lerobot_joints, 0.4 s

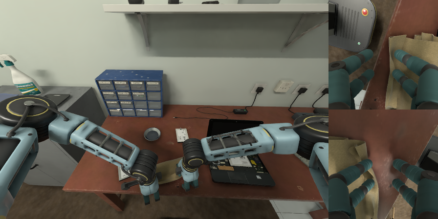R joints 92 35 -115 124 77 -70 -106, 336 -91 25, 0 0 -100, -96 -29 0, 30, tips 19 -24 132, 19 22 131, -19 23 131, -19 -23 131. L joints 100 24 -122 128 -101 62 122, 293 61 24, 0 0 -100, 96 30 0, 31, tips 19 24 131, 19 -23 132, -19 -23 131, -19 24 131. Torso joints 619. Base. Camera 139 1 583, 77 1 -63, 2 -100 0
{"right_j1.pos": 92.4, "right_j2.pos": 35.2, "right_j3.pos": -115.1, "right_j4.pos": 124.1, "right_j5.pos": 77.5, "right_j6.pos": -69.6, "right_j7.pos": -106.3, "right_grip.pos": 27, "right_thumb_x.pos": 18.5, "right_thumb_y.pos": -24.1, "right_thumb_z.pos": 131.6, "right_index_x.pos": 18.6, "right_index_y.pos": 22.5, "right_index_z.pos": 131.0, "right_middle_x.pos": -18.6, "right_middle_y.pos": 23.1, "right_middle_z.pos": 131.2, "right_ring_x.pos": -18.6, "right_ring_y.pos": -22.9, "right_ring_z.pos": 131.2, "left_j1.pos": 100.2, "left_j2.pos": 24.2, "left_j3.pos": -122.4, "left_j4.pos": 128.4, "left_j5.pos": -100.9, "left_j6.pos": 62.2, "left_j7.pos": 121.5, "left_grip.pos": 28, "left_thumb_x.pos": 18.6, "left_thumb_y.pos": 24.4, "left_thumb_z.pos": 131.3, "left_index_x.pos": 18.6, "left_index_y.pos": -23.3, "left_index_z.pos": 131.6, "left_middle_x.pos": -18.6, "left_middle_y.pos": -23.1, "left_middle_z.pos": 131.0, "left_ring_x.pos": -18.6, "left_ring_y.pos": 23.5, "left_ring_z.pos": 131.3, "t1.pos": 619.5, "forward.pos": 0.0, "left.pos": 0.0, "turn_left.pos": 0.0}

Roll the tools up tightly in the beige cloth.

{"right_j1.pos": 94.8, "right_j2.pos": 34.8, "right_j3.pos": -110.9, "right_j4.pos": 117.5, "right_j5.pos": 84.8, "right_j6.pos": -72.3, "right_j7.pos": -114.3, "right_grip.pos": 52, "right_thumb_x.pos": 18.5, "right_thumb_y.pos": -37.4, "right_thumb_z.pos": 131.3, "right_index_x.pos": 18.6, "right_index_y.pos": 36.6, "right_index_z.pos": 130.8, "right_middle_x.pos": -18.6, "right_middle_y.pos": 37.3, "right_middle_z.pos": 131.0, "right_ring_x.pos": -18.6, "right_ring_y.pos": -36.9, "right_ring_z.pos": 131.0, "left_j1.pos": 103.9, "left_j2.pos": 29.3, "left_j3.pos": -119.7, "left_j4.pos": 125.8, "left_j5.pos": -93.5, "left_j6.pos": 64.5, "left_j7.pos": 111.4, "left_grip.pos": 52, "left_thumb_x.pos": 18.6, "left_thumb_y.pos": 36.6, "left_thumb_z.pos": 131.1, "left_index_x.pos": 18.6, "left_index_y.pos": -37.4, "left_index_z.pos": 131.4, "left_middle_x.pos": -18.6, "left_middle_y.pos": -37.2, "left_middle_z.pos": 130.8, "left_ring_x.pos": -18.6, "left_ring_y.pos": 37.4, "left_ring_z.pos": 131.1, "t1.pos": 619.4, "forward.pos": -0.2, "left.pos": 0.1, "turn_left.pos": 0.0}
